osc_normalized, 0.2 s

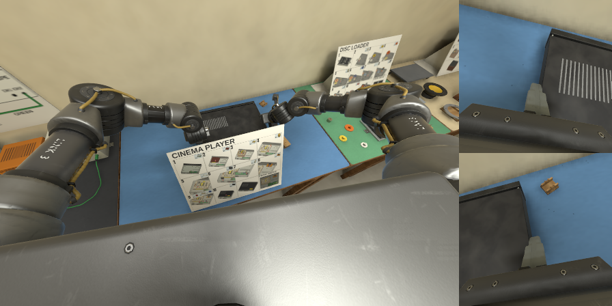R 634 -292 55, 57 5 -82, 10 -99 1, 0. L 595 72 55, 58 7 -82, 11 -99 0, 0. Base. Camera 114 -11 701, 47 -8 -88, -17 -99 0

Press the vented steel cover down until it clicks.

[-0.003, 0.000, 0.000, 0.000, 0.000, 0.000, 1.00, 0.000, 0.000, 0.000, 0.000, 0.000, 0.000, 1.00, 0.000, 0.000, 0.000]
